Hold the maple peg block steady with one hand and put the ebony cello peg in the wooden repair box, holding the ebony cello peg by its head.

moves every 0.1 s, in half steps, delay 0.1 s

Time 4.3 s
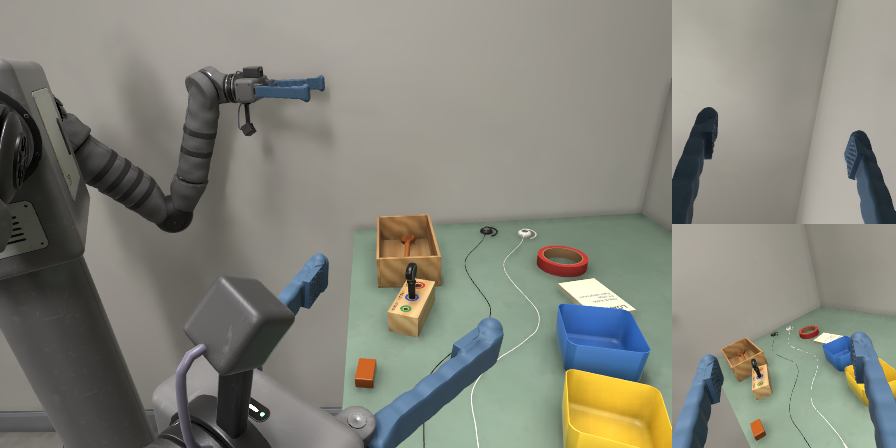C524 R505548313557507582581511443124e403586288 L486523479598507481519496598124e383592489

hold
R501502506497500501500 L503502492
R502504516496500502500 L509504482501502503500
R506510535491498503500 L518510462502502508500
R508516553486496507490 L528516439503504514500
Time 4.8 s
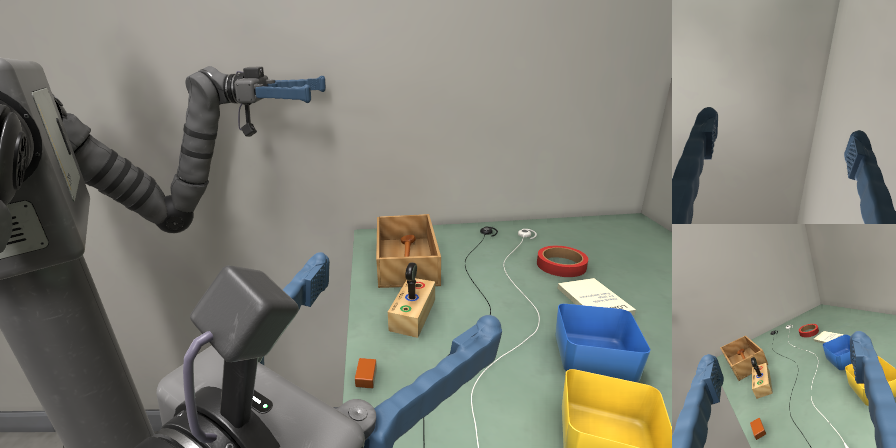C524 R506548315556510582581511443124e403586288 L487523476598509481520496598124e384591489

R512522573479494510500 L538526417505506518500e548484467
R514526588475494512491 L544536400507508522500e553482456
R515530598472494513500 L547550392506508523500
R514532603471494512490 L548560390508508524500
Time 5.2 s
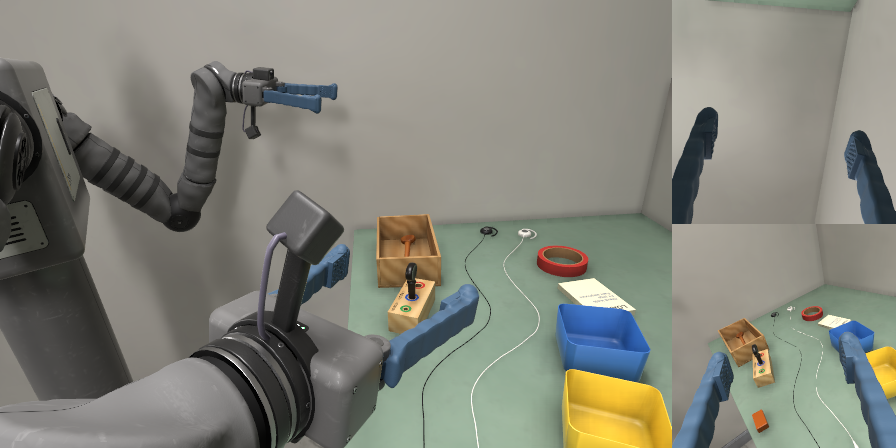C524 R508552328553522582583509444105e404584286 L493528463596519478523495597124e390589484

R514534603471494512500 L546572394507508526500
R514536603470494514490 L544578400508508524500
R515536601470494514500e558464481 L541586405508508524500
R513538600470494514491 L539592408508508524500
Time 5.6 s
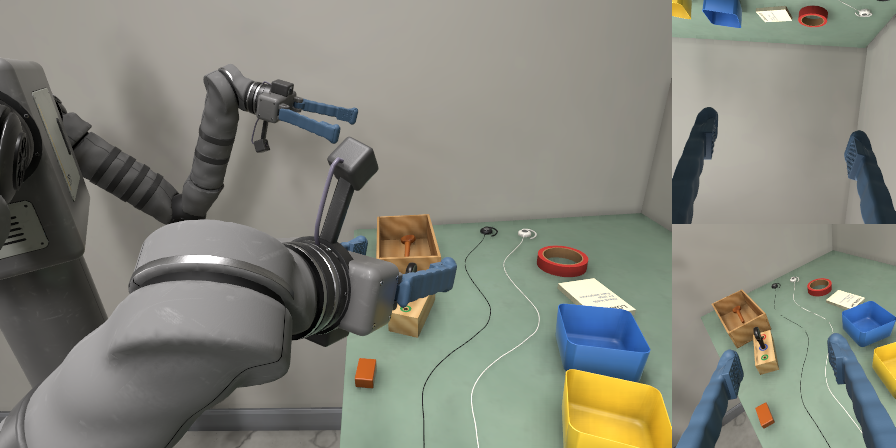C524 R511558346547541578584506446085e410579283 L501540444591534475528495596124e397587475

R515538598471494512500 L537598414507508526500e515498452
R515540598472494513490 L535602418505508525500e512498453
R515542598472494513500 L533606421505508525500
R516544599471494515490 L532608425506508523500
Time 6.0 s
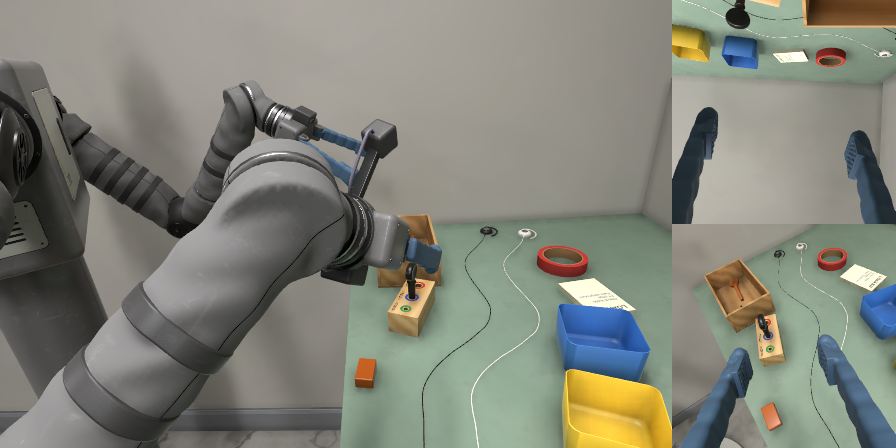C524 R513565363540557571586503449066e423571280 L508558429583548473533496594124e399587467

R516546596470494514500 L531610432506508523500e514490485
R516548592471494512500e610428522 L529612438506508523500
R516552585471494512493e606450543 L526614443506508523500e521482502
R517554580472494513500e599484568 L522616448506508523500e522478507
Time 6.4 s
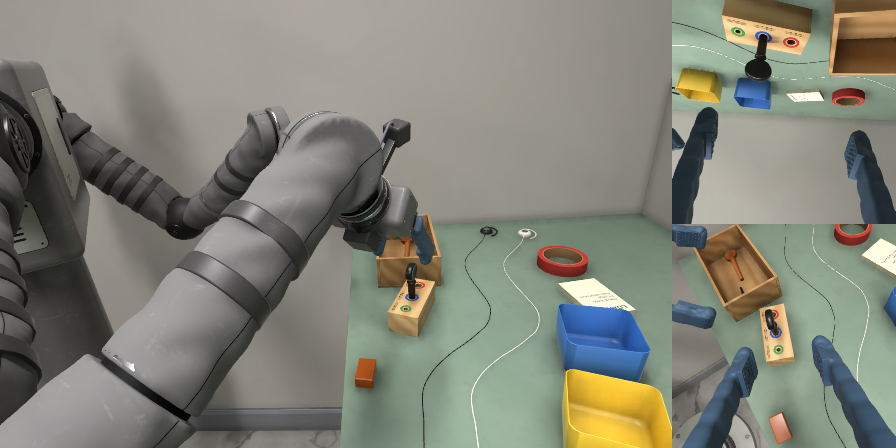C524 R516575382531574559588501452049e447556282 L514579416573562471539497592124e402585462

R518554579473494511500e591504584 L521612454506508523500e522478503
R517550573476494511497 L518604462505508522500
R513544561480496508500 L515588469503506517500
R509532544484498506500 L510566478501504513500
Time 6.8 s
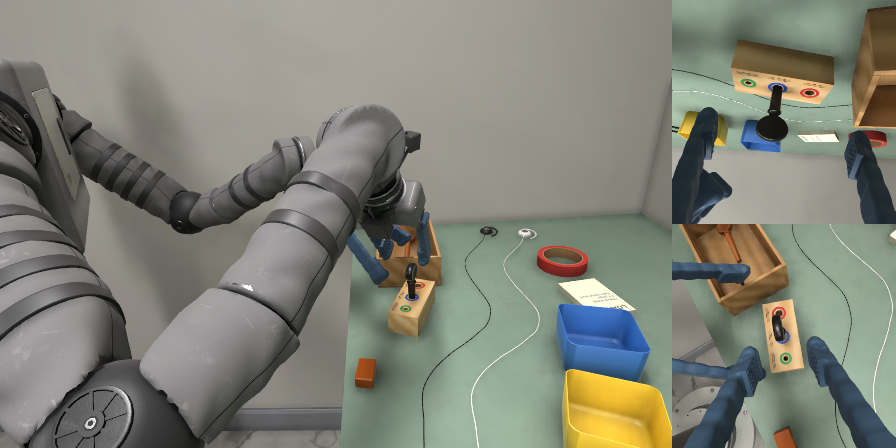C524 R519584394524584548589501455046e461557296 L517598408563572471543499590124e406581461

R506520528491498503500 L506542487502504508500
hold
R499504504
L500500500
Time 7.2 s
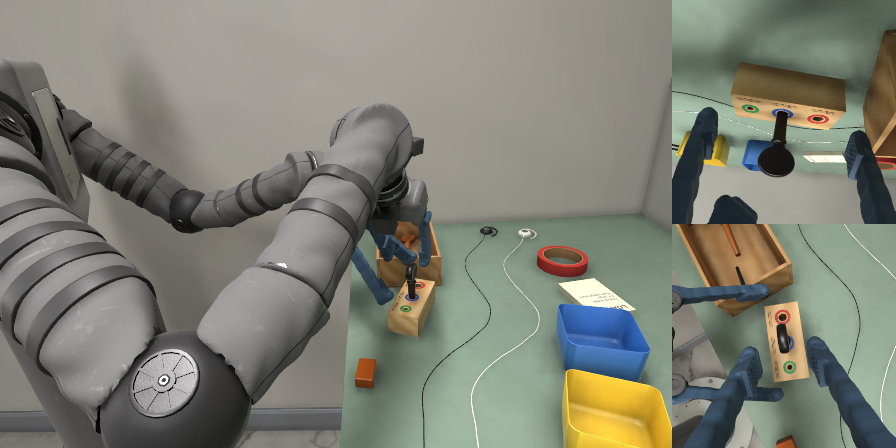C524 R520586398522587545590500456046e465557301 L518603406560575470545500589124e407580460

hold
hold
R503506502 L503510499
R506516509 L506522499
R510528514 L508534498
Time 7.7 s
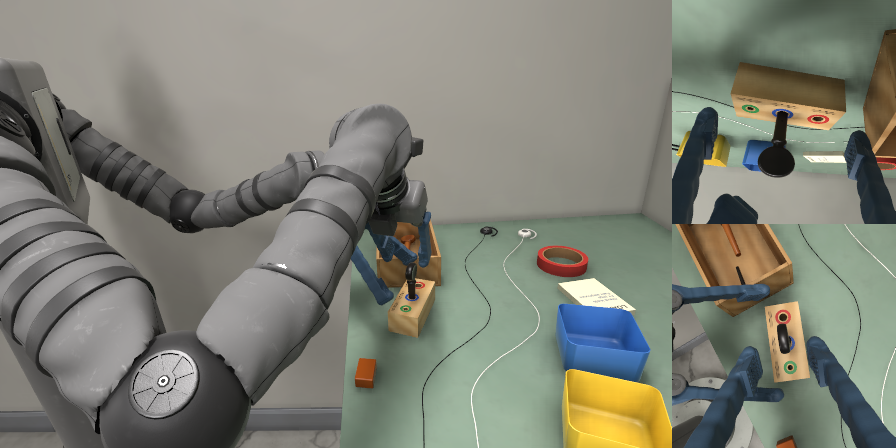C524 R520587398522586545590500456046e465558301 L518604406560575470545500589124e407580460

R511536519 L508538498
R512540522 L507538500
R512540522 L506536499
R511538519 L504530498
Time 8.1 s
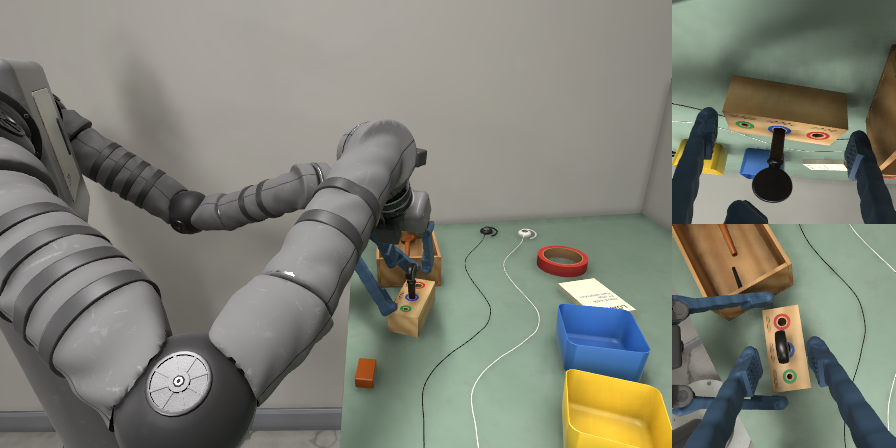C524 R522592401522587545590500456046e465560304 L520610406560575470545500589124e407581459

R512532518500502500490 L501524498500500500481
R508524513
R505518511 L500506500
hold
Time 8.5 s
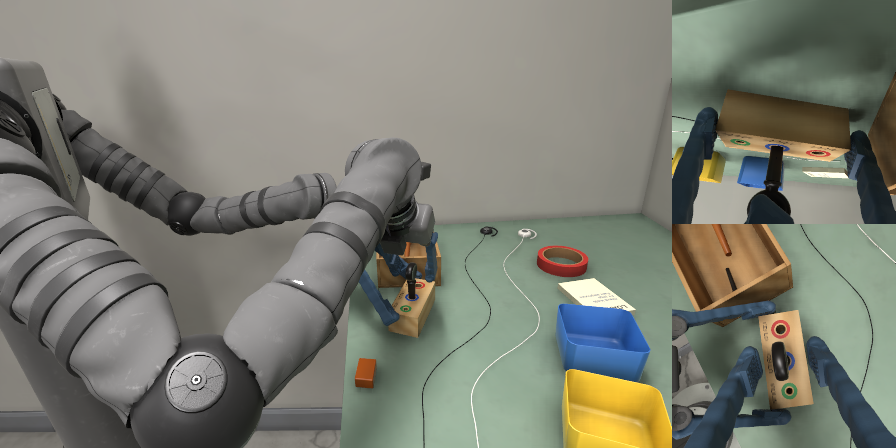C524 R524598404522587545589501455046e465564308 L520614406560574470545500589124e406581459

hold
hold
R500500500500500500464
hold
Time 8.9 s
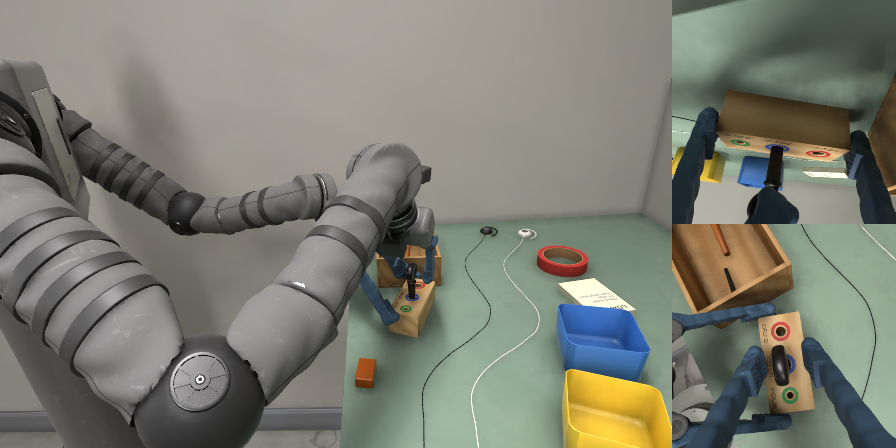C524 R524599405522587545589500455030e465564308 L520614406560574470545500589122e406581459

hold
L499504502500500500500
hold
hold
R504498498499494497500 L499508502
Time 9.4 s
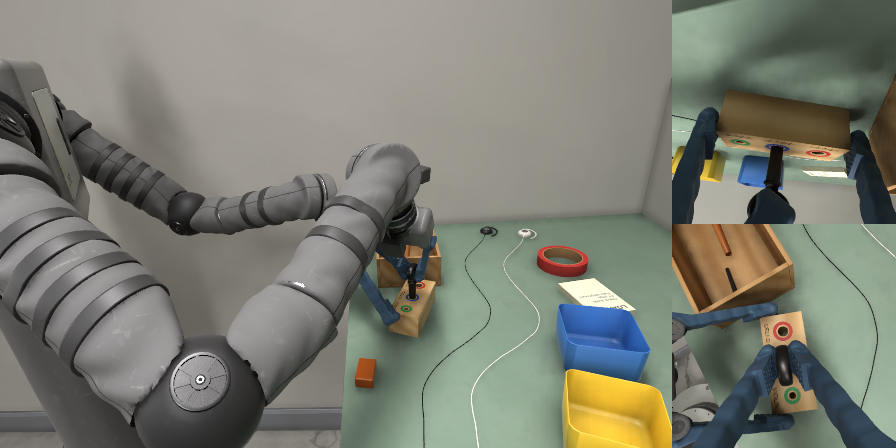C524 R523599405522587545589501455009e465564308 L520614406560574470545500589122e406581459

R504496498499488497500 L499510502
R503494499500480500500 L499512502
R503490499500472500500
R503486499500466500500
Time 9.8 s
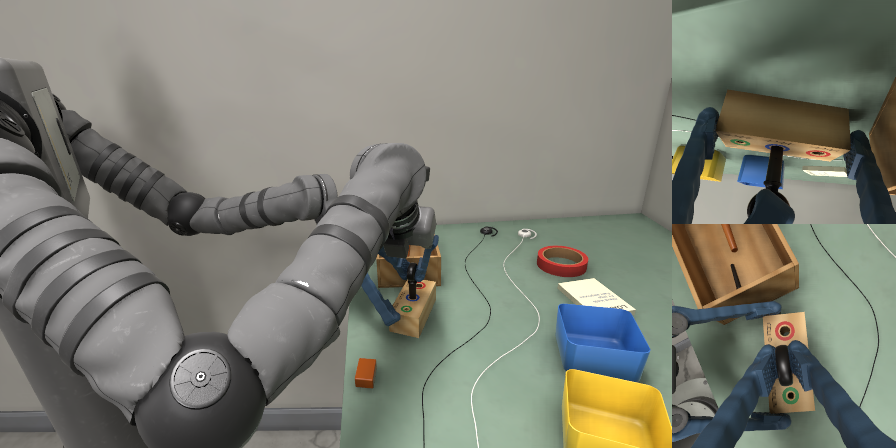C524 R523599405517587547594501465010e466563308 L520614406560574470545500590122e406581459

R501480498501464498500
R501474498499470497500e513482506
R501462498499478497500
R503452499
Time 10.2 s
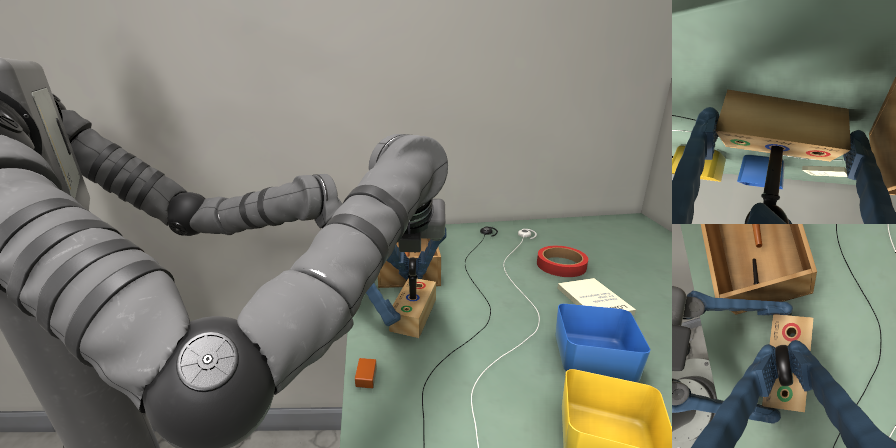C524 R523596405509586549598501481010e468560308 L520614406560574470545500590122e406581459

R503446499500494500500
R503454499
R500464500
R500482500
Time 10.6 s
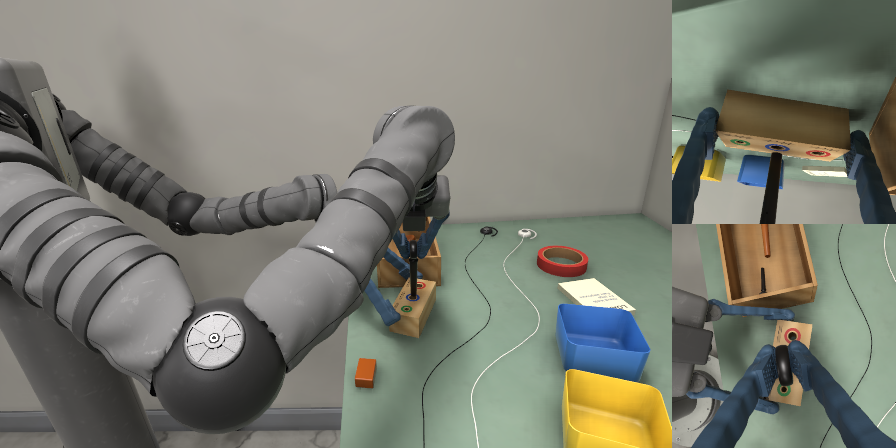C524 R524587405507587550599500485009e471556309 L520614406560574470545500590122e406581459

R500492500
hold
hold
R502494508497496498500 L499506502
R502488518494494498500 L500502500
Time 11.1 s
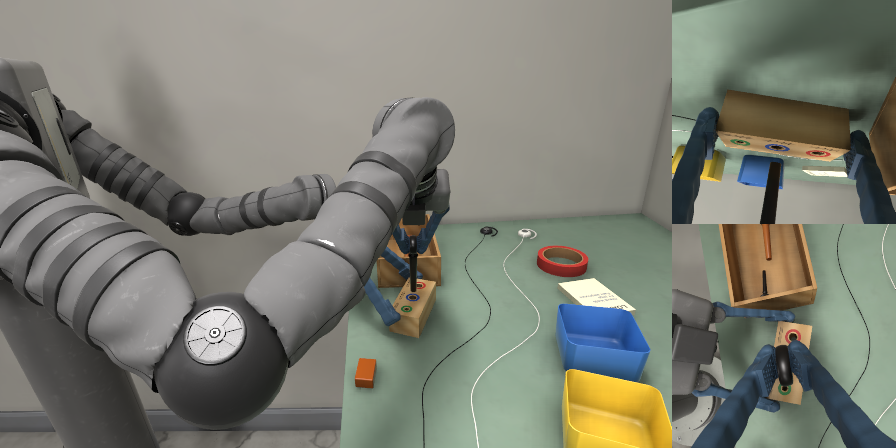C524 R523586405507586550599500485009e471555309 L520614406560574470545500590122e406581459

R504480534488488497500 L500500500
R507474548482482498500
R509470563476476496500
R510470571473474494500
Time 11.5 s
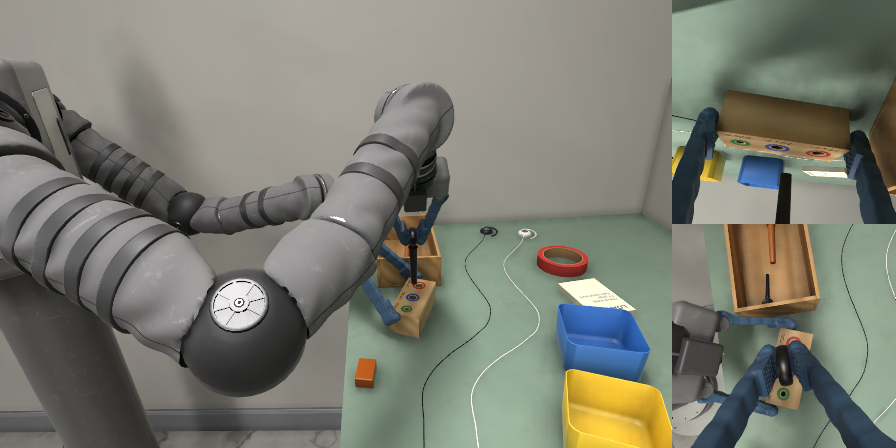C524 R524583410505589545600498492009e476552315 L520614406560574470545500590122e406581459

R509476573471472493500
R510484571471470493500
R510492569471470493500
R509498566471470493500
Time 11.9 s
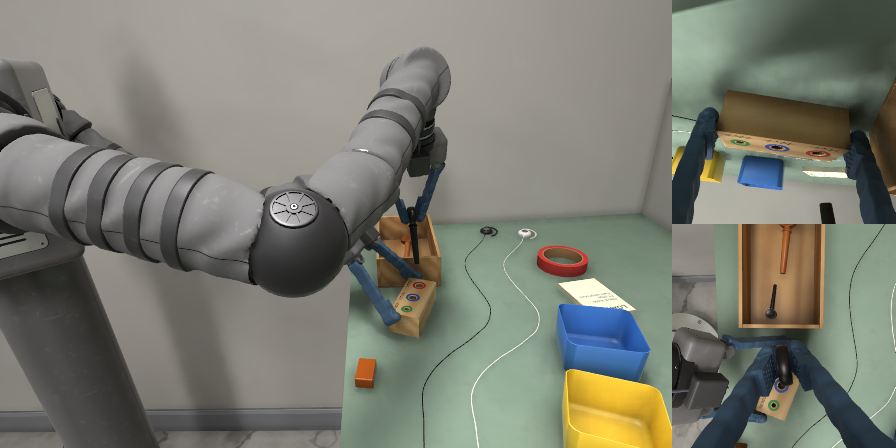C524 R526579422501595530599496509009e485541334 L520614406560574470545500589122e406581459

R507502562471470493500
R508506558471470493500
R510510554471470493500
R510512550471472493500
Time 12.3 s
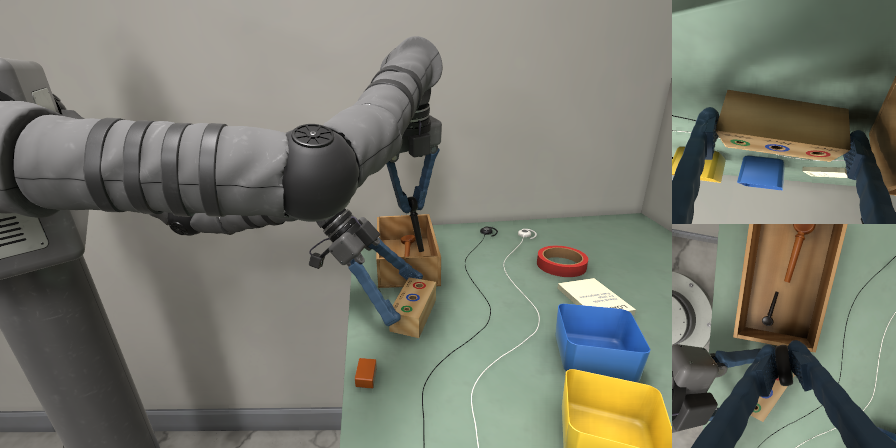C524 R527579433501599513596496528009e489532353 L520614406560574470545500589122e406581459

R509514544473474494500
R506512538476478494500e486460587
R504510527482482495500e486466565
R502506518489488495500e490472541
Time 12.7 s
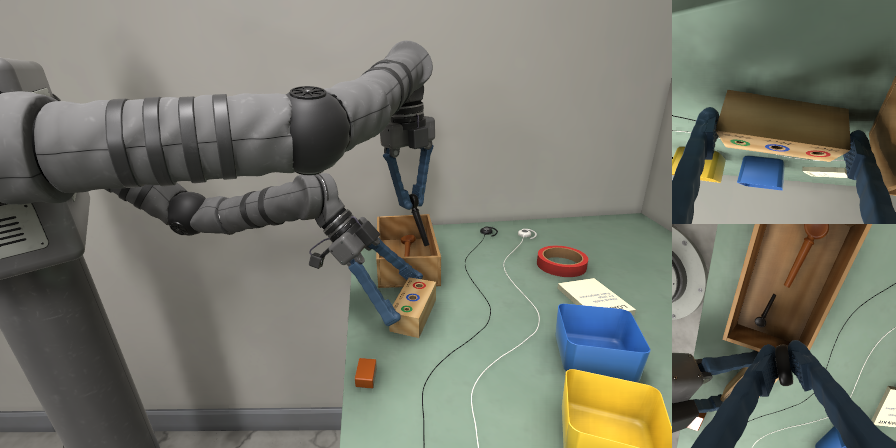C524 R529582442503600495589499545009e486522374 L520614406560574470545500589122e406581459

R502504508494494498500
hold
hold
hold
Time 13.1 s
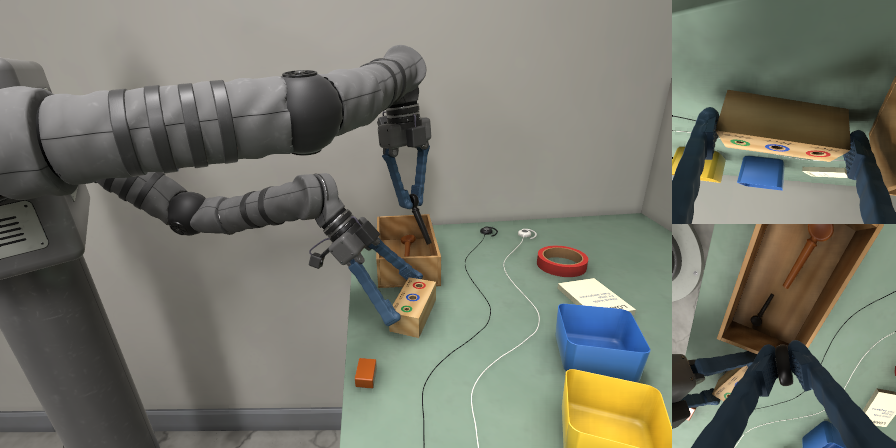C524 R529583443505599491587500549009e486521377 L520614406560574470545500589122e406581459

R499514502
R499532502
R499560502
R499578502
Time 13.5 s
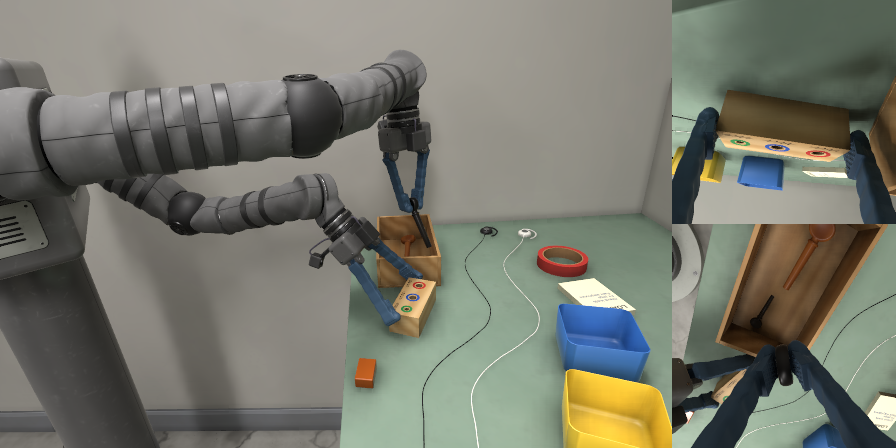C524 R529587444505599491587500549009e485523377 L520614406560574470545500589122e406581459

R497586501
R498580503501498498500
R495564508
R493548514
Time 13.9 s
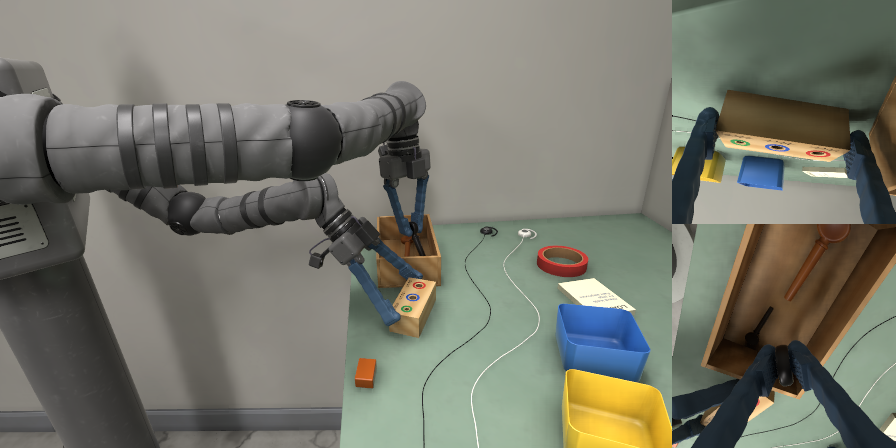C524 R529600444505599491587500549009e485529378 L520614406560574470545500589122e406581459

R490538519
R488532521
R486536522
R487538520
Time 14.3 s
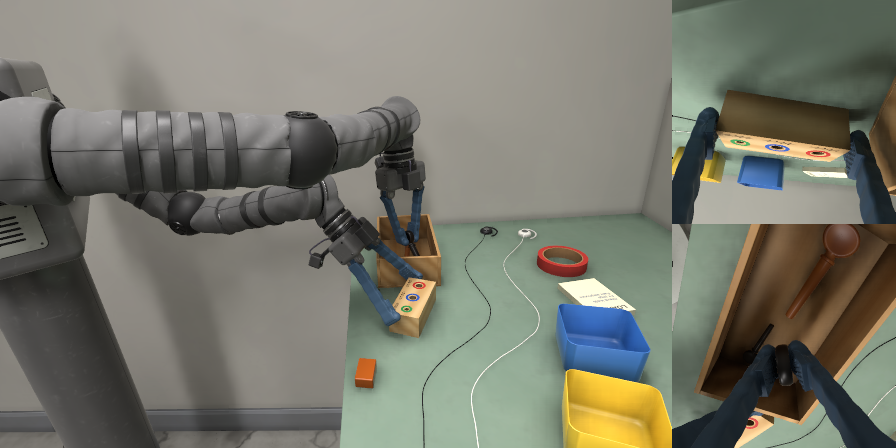C524 R527606447506599490587500549010e483533381 L520614406560574470545500589122e406581459

R489542517
R491542513
R493534510
R496528507
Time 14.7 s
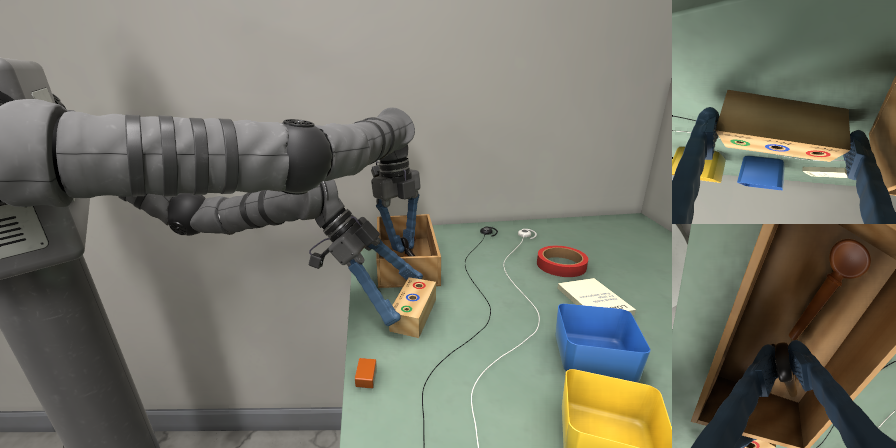C524 R525612451506599490587500550010e480537385 L520614406560574470545500589122e406581459

R498518503
hold
hold
hold
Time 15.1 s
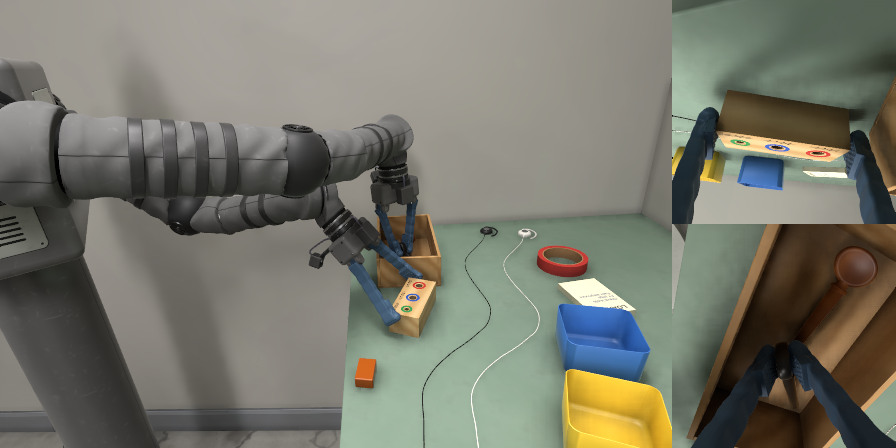C524 R525615451506599490587500550009e480538386 L520614406560574470545500589122e406581459

R501502498502502501513 L500500500500500500510
hold
R501500498
hold
hold
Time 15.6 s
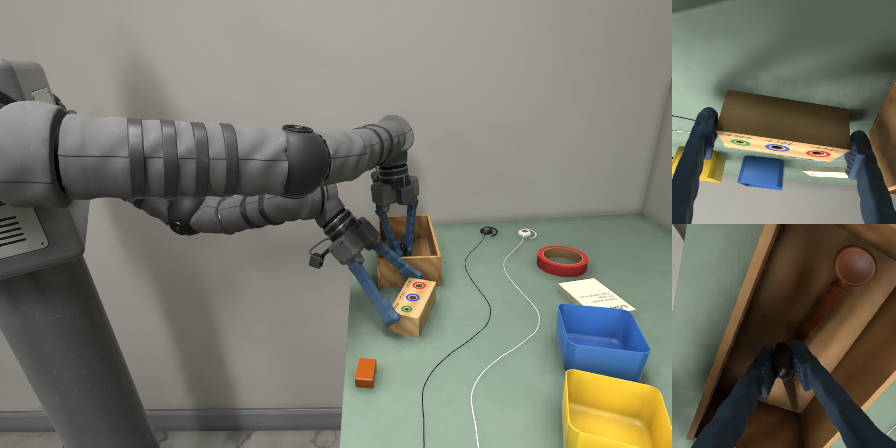C524 R525615451505599491587500549023e480538386 L520614406560574470545500589124e406581459

hold
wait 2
R500498500
R500490500
R500480500e501496498 L500498500
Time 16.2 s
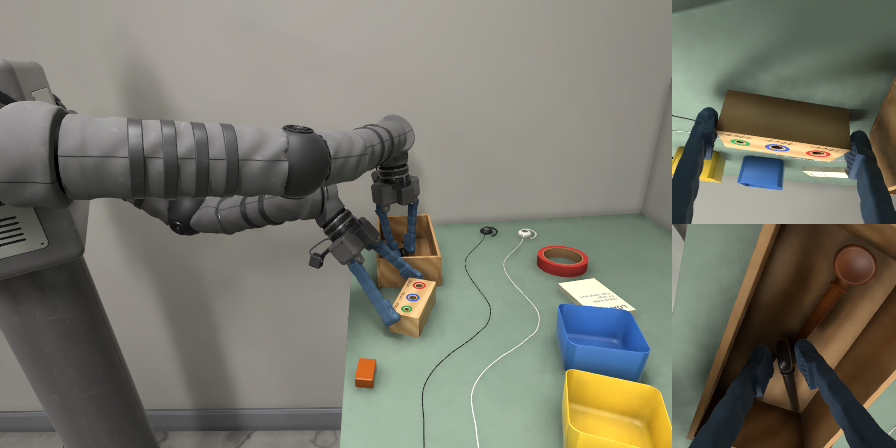C524 R525614451505599491587500549023e480538386 L520614406560574470545500589124e406581459

R499462502 L499494502
R499444502 L499488502
R499422502 L497478501
R498406503 L494466501
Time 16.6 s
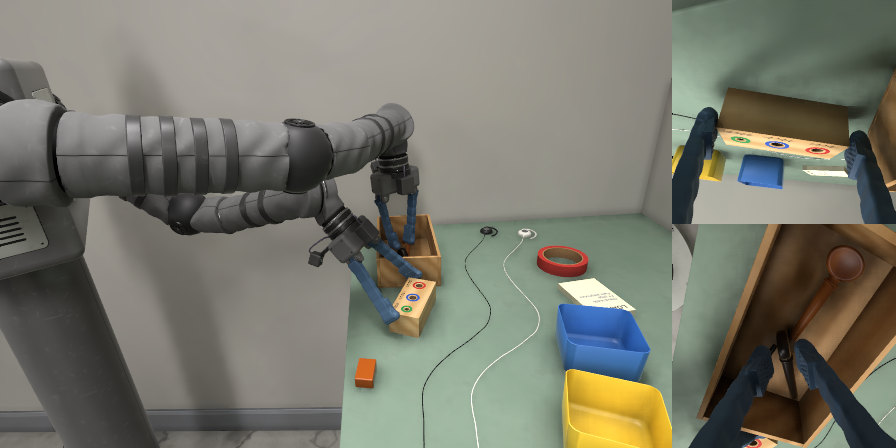C524 R525605451505599491587499549023e481534384 L520612406560574470545500589124e407581459

R498390503 L486452503
R498382503499500502508 L478442505
R498380503 L462436506
R497388505499500502527 L451434506
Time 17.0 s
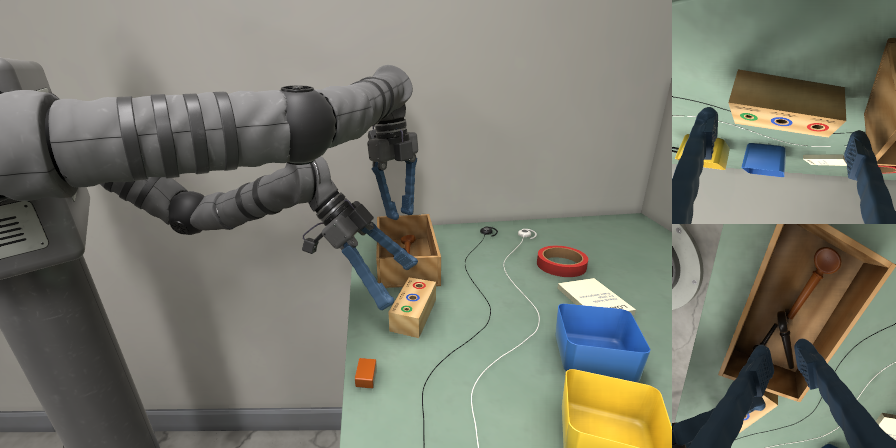C524 R525588452505599491587499549023e483525383 L517604406560574470545500589124e406581460

R495410504e497450508 L442438508
R496436502 L443444506
R499466502 L453458505
L467472502
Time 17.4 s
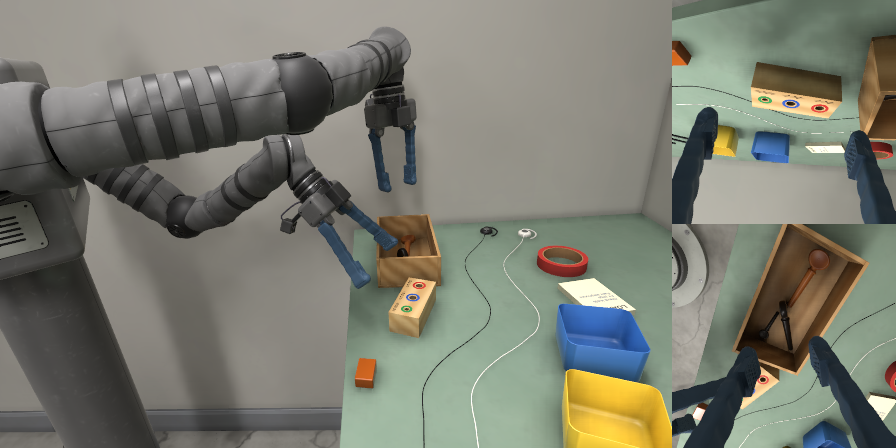C524 R524573453505600491587500549050e483515384 L508594408560574470545500590124e403584461

L482486502
hold
hold
R500500500
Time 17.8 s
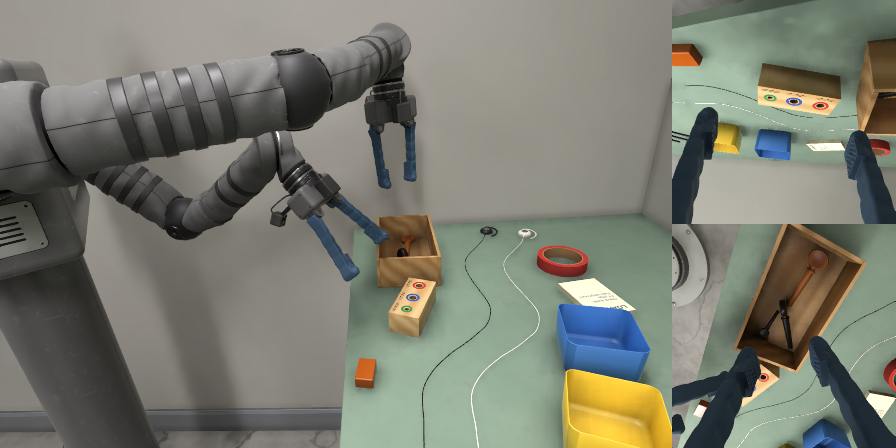C524 R524572453505599491587500549050e483514385 L505591408560574470545500590124e402585462

hold
hold
hold
hold
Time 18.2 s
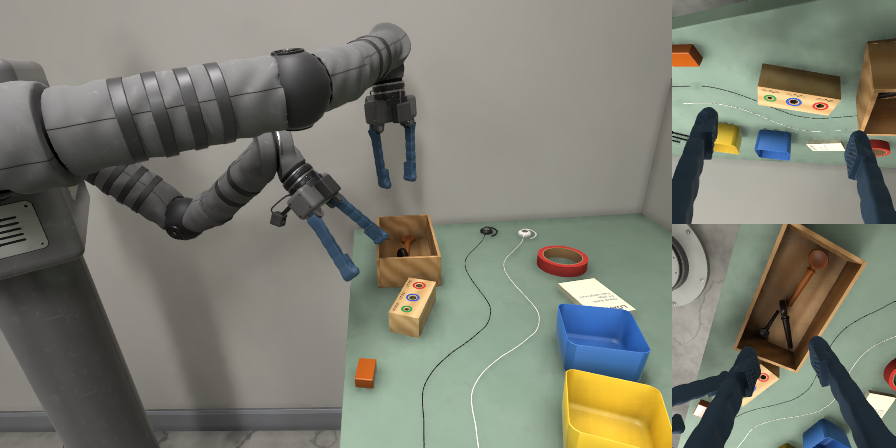C524 R524572453505599491587500549050e483514385 L505591408560574470545500589124e402585461

hold
hold
hold
hold
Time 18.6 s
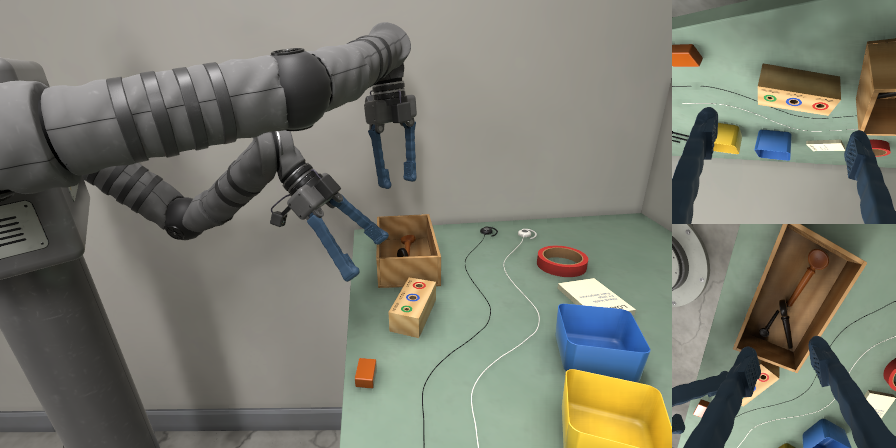C524 R524572453505599491587500549050e483514385 L505591408560574470545500589124e402585461

done
